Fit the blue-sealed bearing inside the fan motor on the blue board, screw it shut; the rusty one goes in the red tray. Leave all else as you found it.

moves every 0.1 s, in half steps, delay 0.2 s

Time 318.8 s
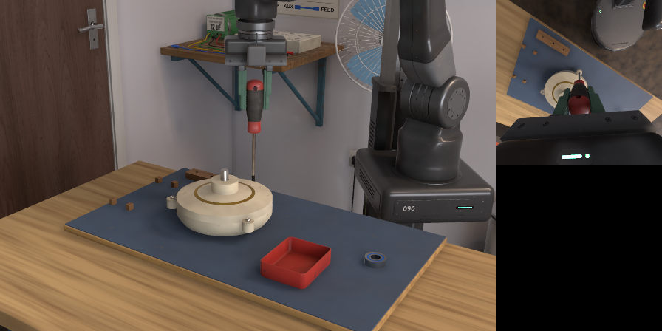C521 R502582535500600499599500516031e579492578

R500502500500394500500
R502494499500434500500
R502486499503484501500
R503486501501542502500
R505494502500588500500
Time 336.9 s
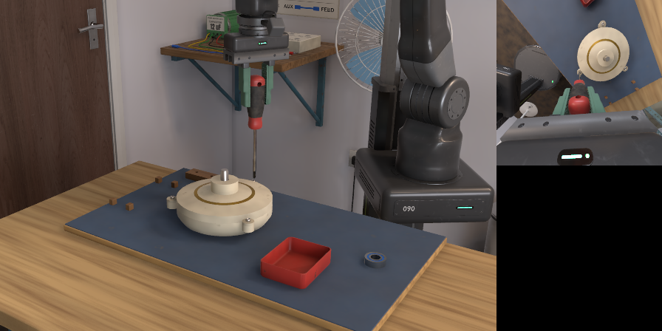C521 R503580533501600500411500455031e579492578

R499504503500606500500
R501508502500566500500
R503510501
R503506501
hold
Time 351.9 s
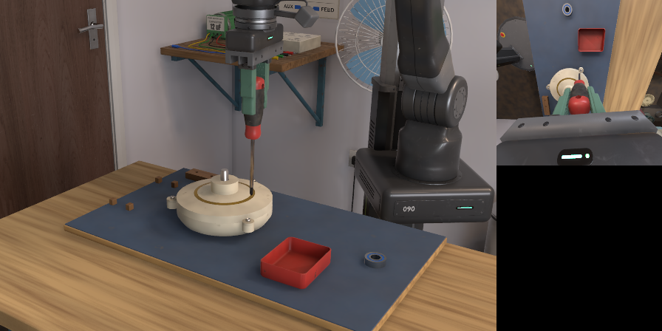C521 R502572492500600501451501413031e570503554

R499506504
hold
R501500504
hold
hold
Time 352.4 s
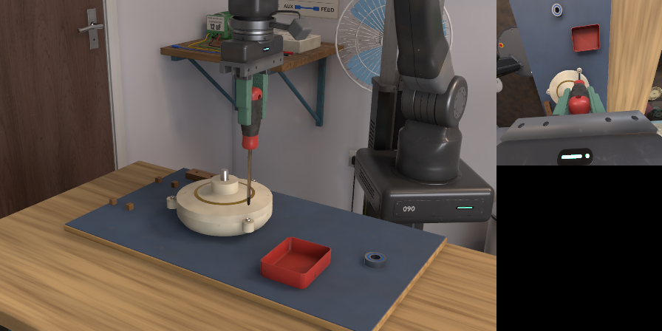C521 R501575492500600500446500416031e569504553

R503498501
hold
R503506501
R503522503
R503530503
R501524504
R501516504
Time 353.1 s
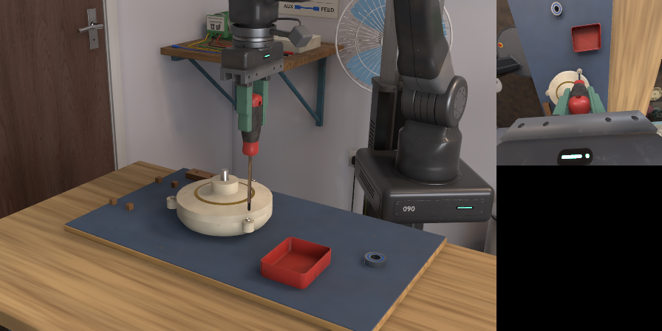C521 R501578492500600500446500416031e569504553

R501512502
R503508501
hold
hold
hold
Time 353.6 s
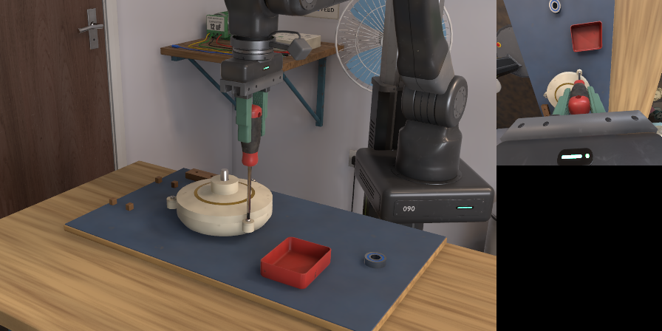C521 R501582492500600500446500416031e569505552

R503504503499456498500
R504504505499412498500
R502504506499396498500
R502504506501394497500
R502504506502394499500
R502504506500394500500
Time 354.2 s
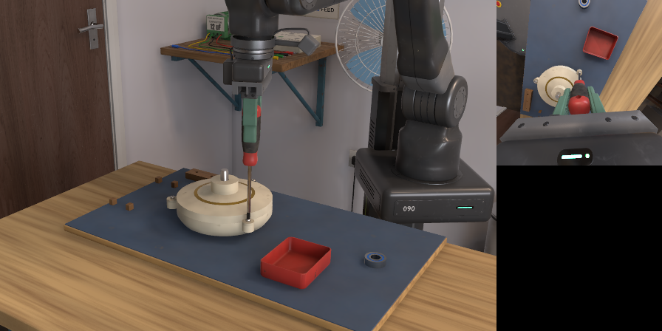C521 R501582492500600500485500401031e569504553

R500504506500392500500
R499504504502392499500
R499504503502394499500
R497504503502394499500
R497504503502394499500
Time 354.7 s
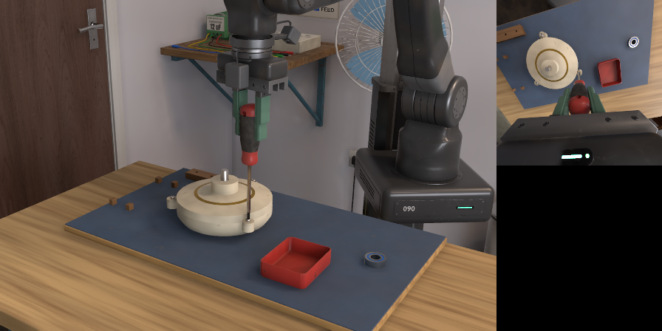C521 R501582493500600500581500442031e569504553

R499504503500394500500
R498504501501394502500
R498504501501394502500
R497504499500392500500
R497504499500392500500
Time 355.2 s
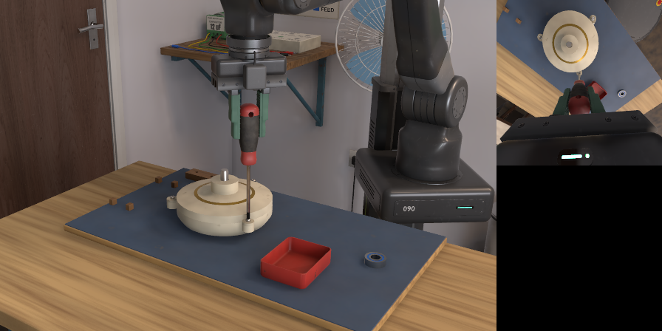C521 R500582493500600500593500537031e568505553

R499504498500394500500
R501504497501394502500
R501504497501394502500
R501504497500394500500
R501504497500394500500
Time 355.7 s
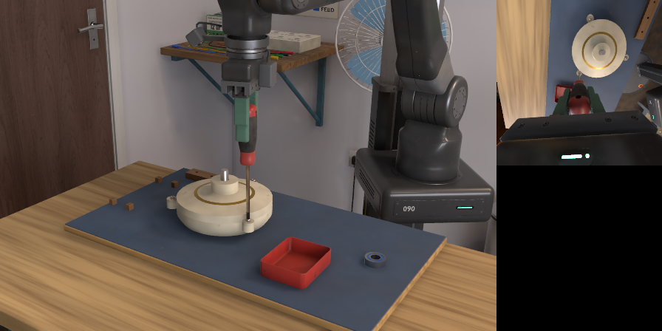C521 R499582492500600500519500598031e567506552

R503502497498400501500
R504494499498438501500
R503486501498486501500
R501486502499542503500
R500492506500588500500
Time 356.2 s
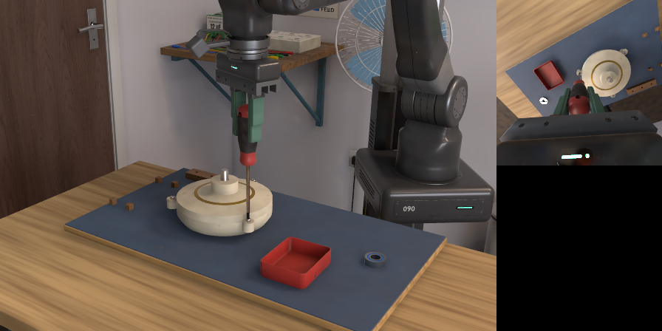C521 R499582492500600500440500580031e567506552

R500496506500608500500
R500498506501612502500
R503498508501612502500
R505498507498612501500
R505496507498612501500
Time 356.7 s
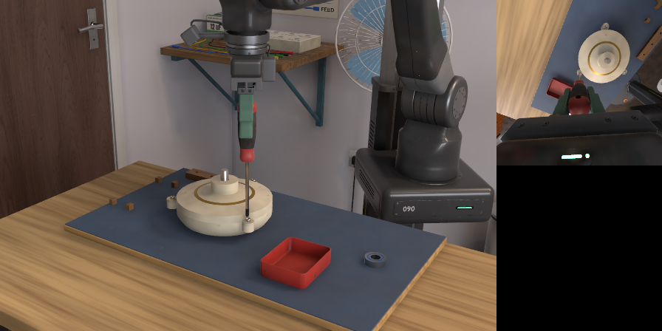C521 R499580492500600500509500600031e568505552

R505496507500614500500
R504498505500614500500
R506498504501612502500
R508496504501612502500
R507498502500612500500
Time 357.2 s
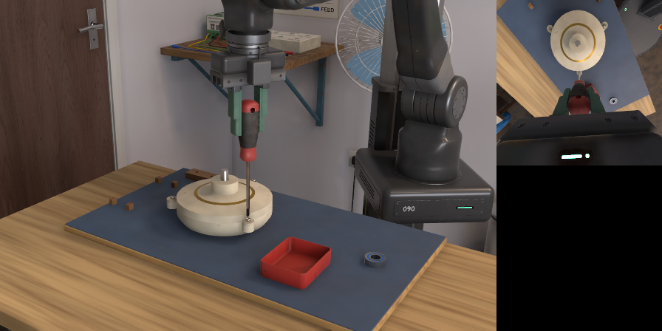C521 R500580493500600500592500539031e568505553

R507498502498612501500
R506498500498612501500
R506498500500614500500
R504498499500614500500
R503498497498612501500
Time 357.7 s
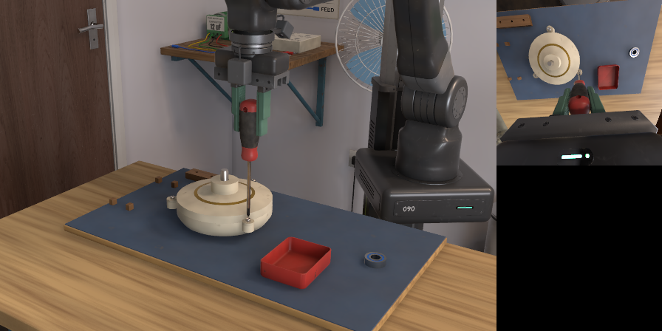C521 R501580493500600500579500439031e569504554

R506498498498612501500
R504498499500612500500
R501498497500612500500
R499500498501614502500
R499502498499606503500
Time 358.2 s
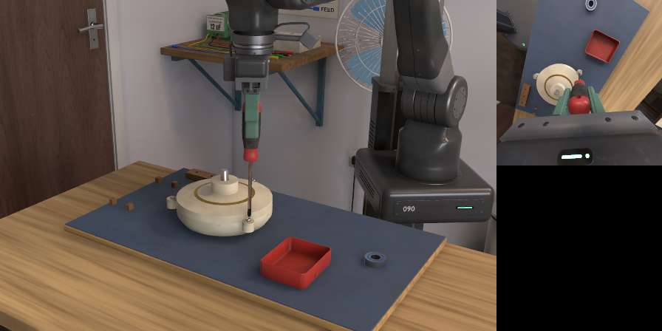C521 R502580492501600500484500401031e569504553

R502508499498564501500
R503510501500522500500
R503508501500504500500
R503504501
hold
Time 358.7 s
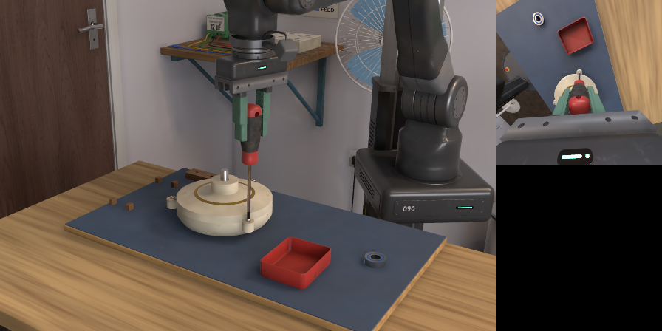C521 R501582491500600500423500436031e569505552

hold
R503504503499452498500
R504504505499404498500
R505504507499388498500
R505504507499386498500
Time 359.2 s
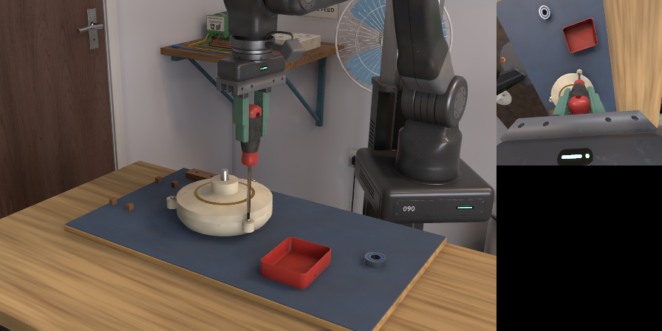C521 R501582491500600500432500427031e569505552

R502504506500384500500
R502504506500384500500
R500504506500386500500
R499504504502386499500
R499504504502384499500
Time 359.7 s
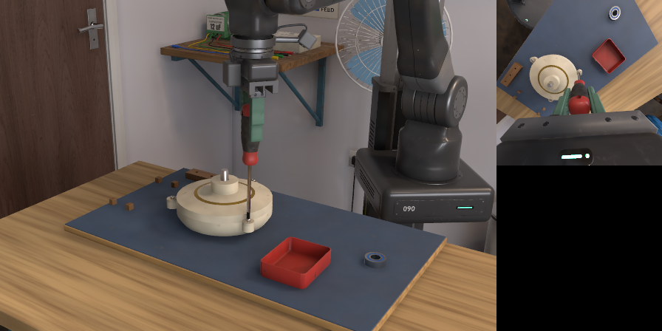C521 R501582493500600500541500409031e569504553

R498504505500384500500
R497504503500386500500
R496504501500386500500
R498504501500384500500
R498504501500384500500
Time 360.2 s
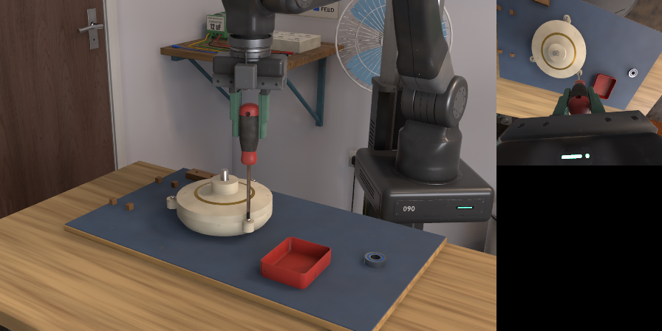C521 R500582493500600500600500492031e568504553

R497504499501386502500
R497504499500386500500
R499504498500386500500
R499504498498386501500
R501504497498384501500
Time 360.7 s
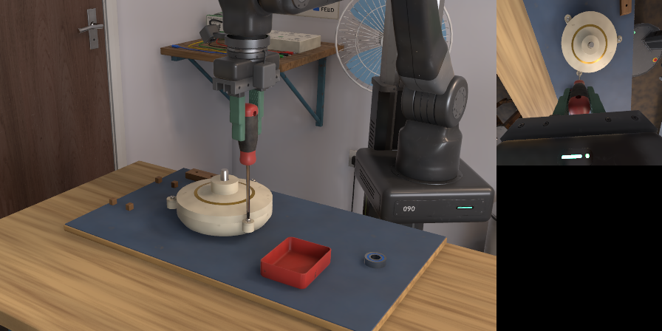C521 R499582493501600500555500584031e568505552

R501504496500384500500
R502504495500386500500
R503502497498394501500
R504494499498432501500
R503486501498482501500
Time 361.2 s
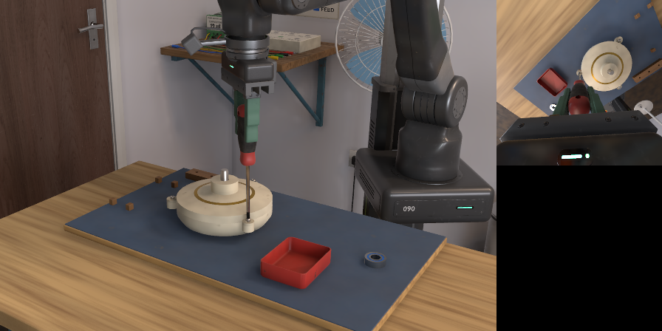C521 R499582492500600501454500589031e567506552

R501486504498542501500
R500492506498590501500
R500498506501608502500
R501498508501612502500
R503498508500612500500
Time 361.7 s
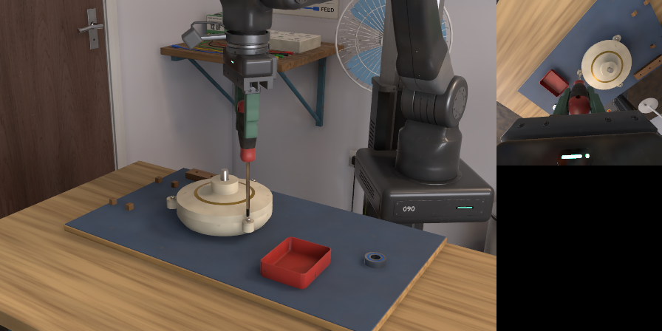C521 R499580492500600499478500597031e568505552

R503496508500612500500
R504496505500612500500
R504498505501612502500
R506498506501614502500
R506498504498614501500
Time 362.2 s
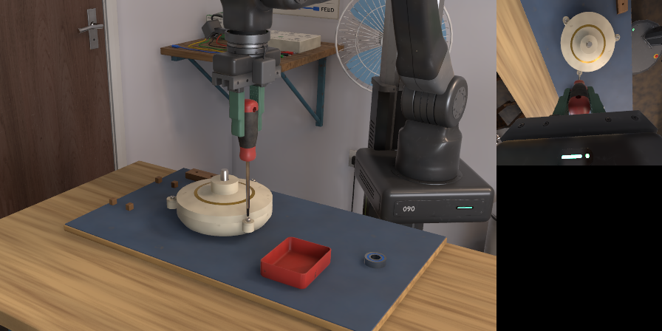C521 R499580493500600500574500567031e568505553

R506496504498612501500
R507498502500612500500
R507498502500612500500
R506498500500612500500
R506498500500614500500
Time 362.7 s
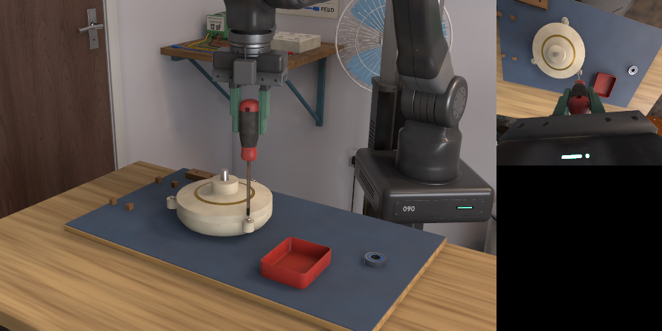C521 R501580493500600500594500467031e569504554

R506498498501614502500
R504498499499612503500
R504498499498612501500
R503496497498612501500
R501498497500612500500
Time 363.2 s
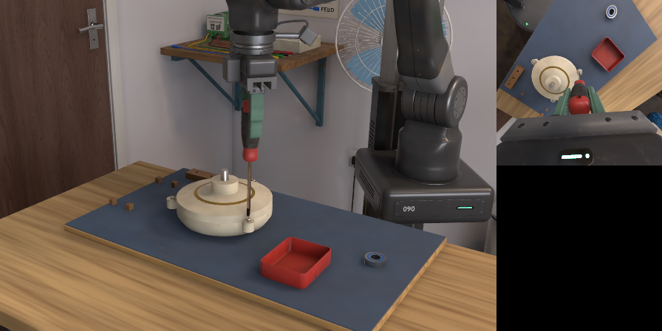C521 R501580492500600500516500401031e569504553

R501500497500612500500
R499504498499606503500
R500508500499566503500
R503510501
R503506501500504500500
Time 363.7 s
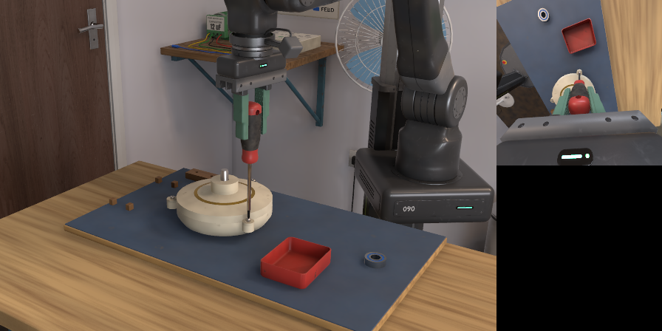C521 R501581491500600500430500429031e569505552

hold
hold
R503504503499452498500
R504504505499404498500
R505504507499386498500
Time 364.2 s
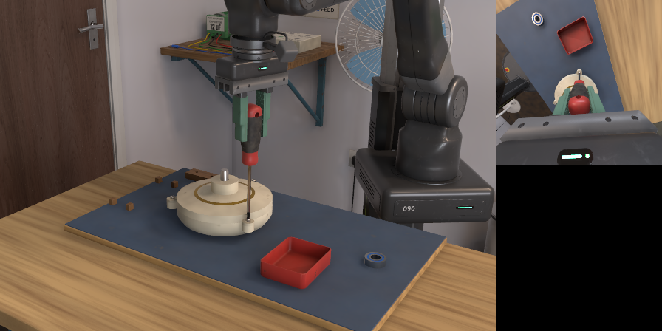C521 R501582491500600500425500433031e569505552

R503504508499386498500
R502504506499386498500
R502504506500384500500
R502504506500384500500
R499504504500386500500
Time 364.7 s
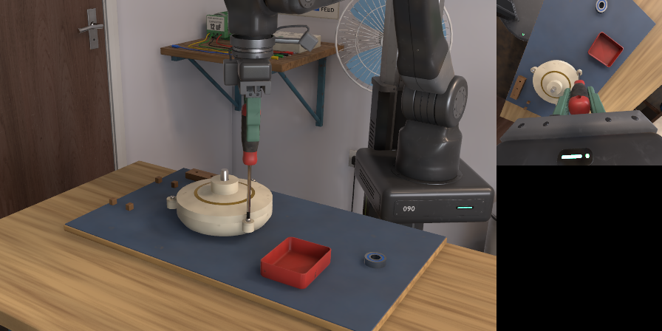C521 R501582493500600500521500402031e569504553

R498504505502386499500
R497504503502384499500
R497504503500384500500
R499504503500386500500
R498504501501386502500
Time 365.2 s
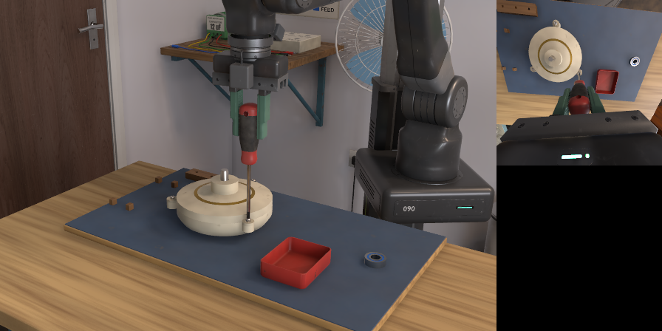C521 R500582493501600500596499472031e568505553

R498504501501386502500
R497504499500384500500
R497504499500384500500
R499504498500386500500
R499504498498386501500
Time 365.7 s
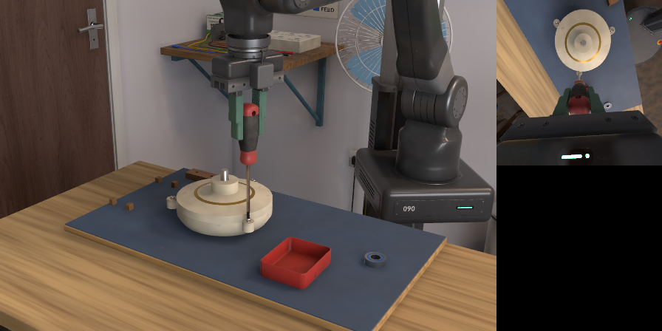C521 R500582493500600500578500562031e568505553

R501504497498384501500
R501504496500384500500
R502504495500386500500
R503502497498394501500
R504494499498432501500
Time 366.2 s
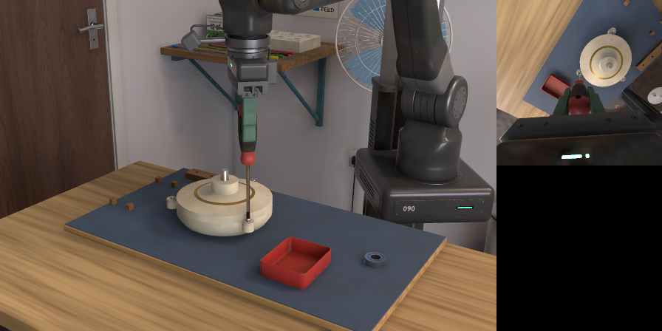C521 R499582492500600500482500598031e567506552

R502486499498482501500
R501486502498542501500
R500492506498590501500
R501496508500608500500
R501498508500612500500
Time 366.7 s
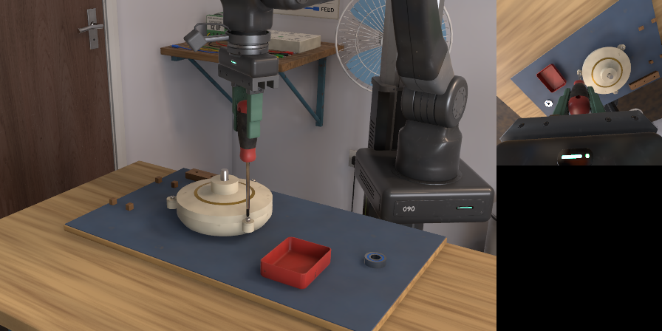C521 R499580491500600500458500591031e568505552

R503498508501612502500
R503498508501612502500
R505498507500614500500
R504498505500614500500
R504496505500612500500
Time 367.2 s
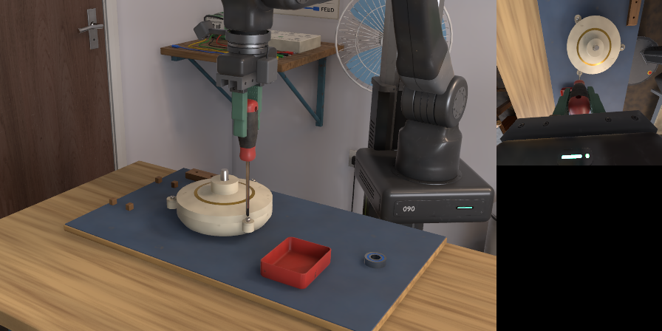C521 R499580493500600500559500581031e568505553

R506496504500612500500
R508498504499612503500
R507498502501612502500
R507498502500612500500
R506498500498614501500
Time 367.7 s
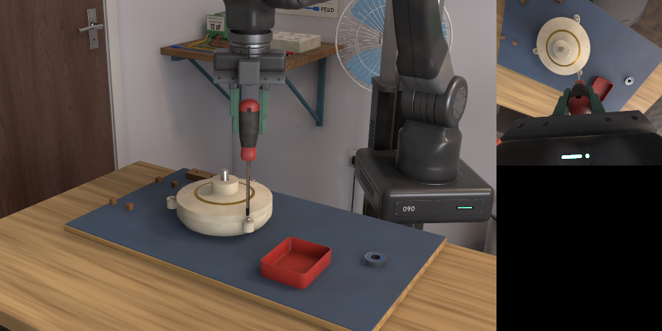C521 R500580493500600500600500498031e569504553

R506498500498614501500
R506498500500612500500
R504498499500612500500
R503498497498612501500
R503498497498612501500
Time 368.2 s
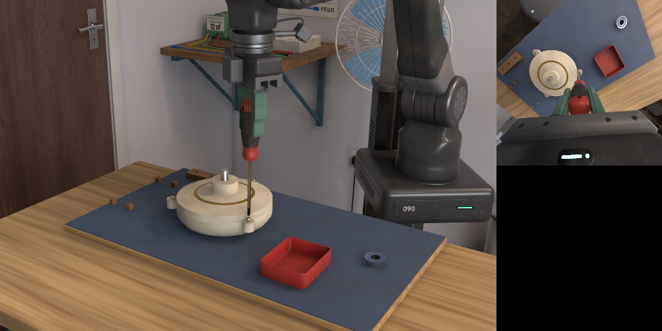C521 R501580493500600500546500411031e569504553

R501498497501614502500
R501500497501614502500
R499502498498604501500
R500506500498564501500
R501510502500524500500
